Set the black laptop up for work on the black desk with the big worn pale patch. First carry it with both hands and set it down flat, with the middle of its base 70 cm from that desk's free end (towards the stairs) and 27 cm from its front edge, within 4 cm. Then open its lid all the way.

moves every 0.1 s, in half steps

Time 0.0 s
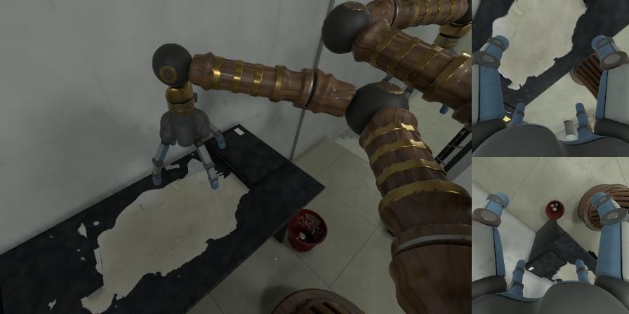C547 R662614439500600500424500435195t500390679i609500679m500609679r391500679e566546400 L469623363500600500576500565195t500610679i610500679m500390679r390500679e570566345

R500498497 L500498497i499500500m500501500r501500500
R496498498 L500500497504500502500t500494500i494500500m500506500r506500500
R489500499500502500500 L501506499514498504500t500488500i488500500m500512500r512500500e510518496
R483502499500504500500 L504512502524496509500t500489500i488500500m500512500r512500500e519544491
R479504500499504501500 L504514504531496510500t500491500i489500500m500511500r511500500e526556487
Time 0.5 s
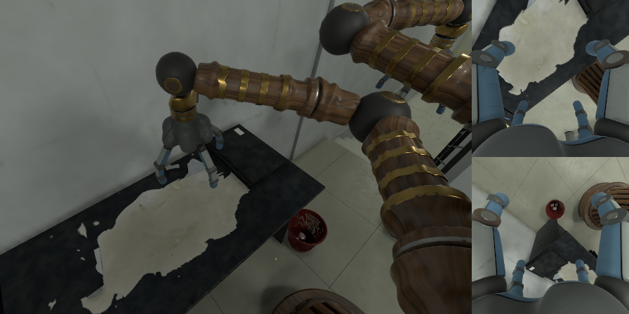C547 R660615439500600499423499436195t500390679i609500679m500609679r391500679e565546399 L469625364495599512575495567175t500598679i597500679m500403679r403500679e573571343

R476504503499504501500 L505516503533494511500t500494500i489500500m500511500r511500500e528548486
R473504505499506501500 L505516503536494511500t500495500i489500500m500511500r511500500e535534485
R470504505499506501500 L504516504536496511500t500494500i489500500m500511500r511500500e535526485
R467504505499506501500 L504514504536496511500t500493500i496500500m500504500r504500500e531516486
R463506506499508501500 L504516502535494509500t500492500i496500500m500504500r504500500
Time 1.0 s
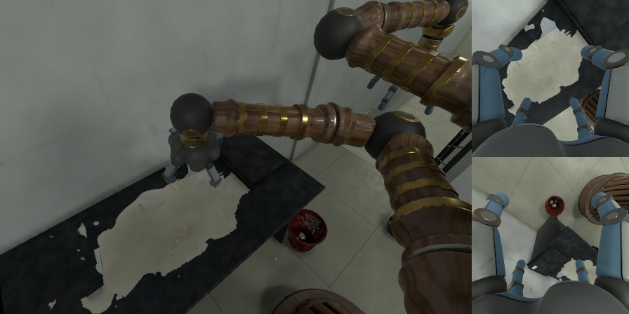C547 R651617442499600497420497441195t500390679i609500679m500609679r391500679e561548395 L470629368485589544572480566151t500587679i584500679m500416679r416500679e583579339

R460508506499508501500 L504516502535496509500t500492500i496500500m500504500r504500500
R458508507499508501500 L504516504538496509500t500499500i493500500m500507500r507500500
R454510509497508503500 L504514504536496508500t500490500i478500499m500522499r522500499e522546480
R453510510497508503500 L504514504536498508500t500498500i500500499m500500499r500500499e517550480
R448512511499508501500 L504516504536498508500t500493500i495500500m500505500r505500500
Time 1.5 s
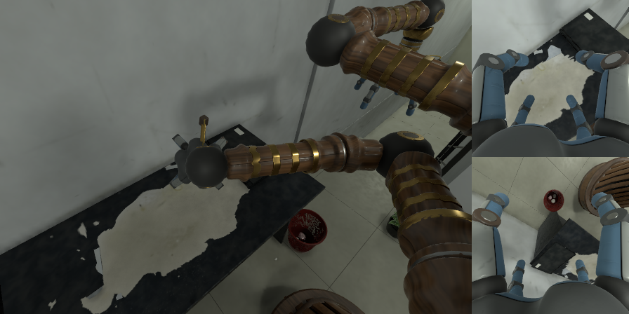C547 R639620445497600495415495448195t500390679i609500679m500609679r391500679e555550390 L471633371476567570573464559130t500578679i572500679m500428679r428500679e590589334

R445512511499508501500 L504516504538498507500t500502499i511500500m500489500r489500500
R445510511497508503500 L504514504538500504500
R448510511497508503500 L504512504538502504500t500503500
R447512510499508501500 L502512506538504504500
R447514510499508501500 L502508506537508499500
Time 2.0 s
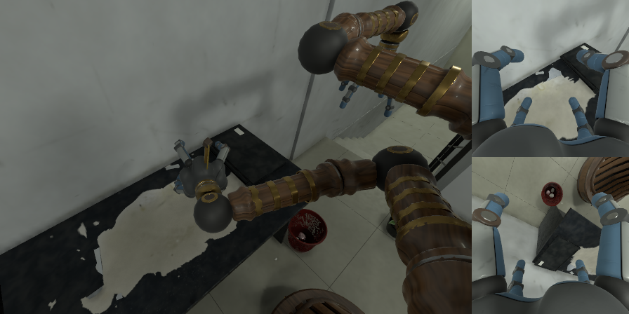C547 R624624448496600493411493455195t500390679i609500679m500609679r391500679e550552384 L472636373476538589575449542140t500580679i580500679m500420679r420500679e591596331

R447514510497510503500 L500500503536514498500
R445512511497508503500 L499492499531518496500
R447512512499508501500 L498486494527524492500
R448514511500508503500 L495480491523530490500e416544508
R447514510500508503500 L492476491519532491500e420570488
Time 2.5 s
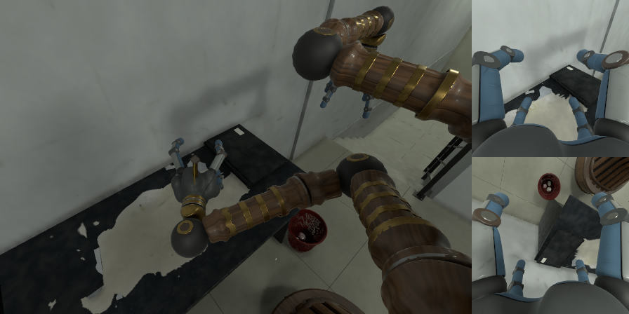C547 R609628452493599491408490463195t500390679i609500679m500609679r391500679e546553380 L472632374497514599576436511140t500580679i580500679m500420679r420500679e574605334

R454510509499508501500 L495478491515530492500e435586472
R464508505499506501500 L498484491510526494500e452596455
R470506505500504503500 L498486494506522495500e458604438
R470506505500504503500 L498486494506522495500e456602432
R463510506499506501500 L498486494507524493500e441598427
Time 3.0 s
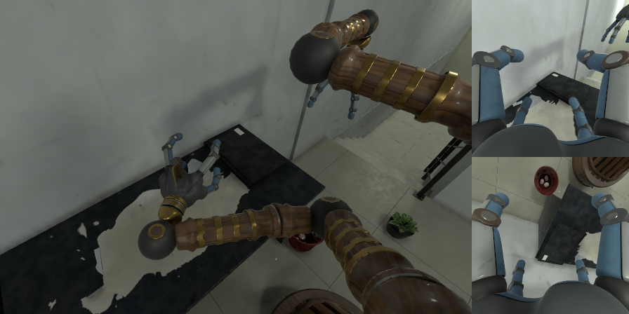C547 R599631455492599489406489468195t500390679i609500679m500609679r391500679e545554377 L472627372521507598573432489140t500580679i580500679m500420679r420500679e561631321

R457512509499508501500 L496486496509528492500e428590425
R453512510499508501500 L495486497508532491500e417578424
R450512510499508501500 L496484496508534491500e408564426
R450514510499508501500 L497484497506534492500e408548435
R454514509497508503500 L497486497506532492500e411534445
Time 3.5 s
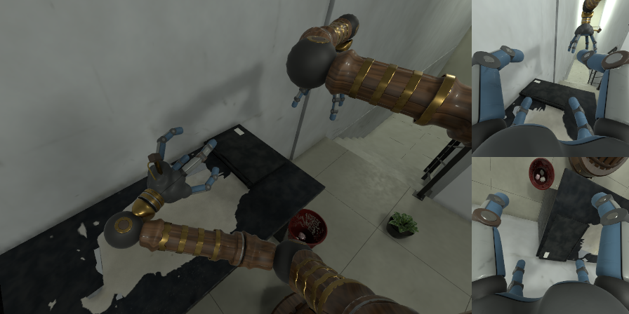C547 R585635458490599487404487476195t500390679i609500679m500609679r391500679e543556375 L471623371550499587560428465140t500580679i580500679m500420679r420500679e539650301

R457512509497506503500 L499488499505530493500e417522451
R460512509500506503500 L500488500502530493500e420512458
R461512508500506503500 L500490500502528493500e424504463
R461512508499506501500 L500490500503526495500e427500466
R464512508499506501500 L499490501502526496500e425494470
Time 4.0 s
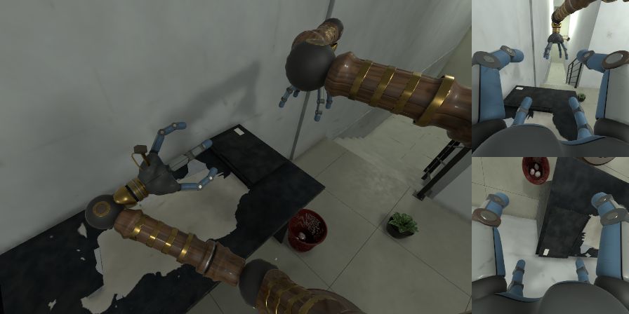C547 R574639461488598486403486482195t500390679i609500679m500609679r391500679e543557375 L472620371572495569544426449140t500580679i580500679m500420679r420500679e518653289

R464514508499506501500 L499490501502526496500e424490474
R463514509500506503500 L499488501500526497500e423484477
R461512508500506503500 L500488503500528497500e422476478
R461512508499506501500 L501488504500528497500e420468480
R464514508499508501500 L501490504499528499500e420464482
